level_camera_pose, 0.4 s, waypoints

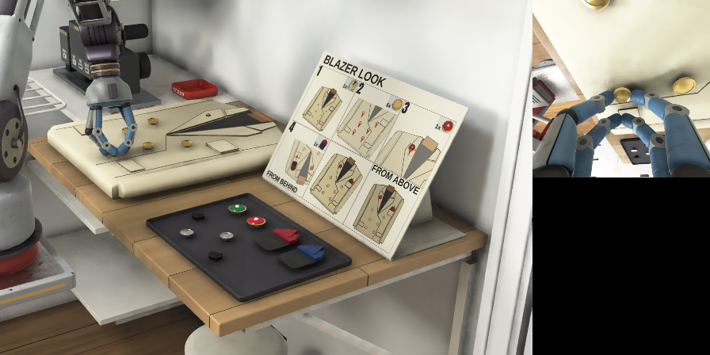R -299 680 1672, 14 94 -32, 91 0 41, 20, tips 18 -16 146, 18 20 146, -18 6 146, -18 -6 146. Camera 744, 1 40 91, 100 -3 0
R425670668514594468591500541020t500500500i500500500m500500500r500500500

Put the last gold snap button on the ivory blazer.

R425670668514594468591500541022t500499500i500501500m500501500r500499500
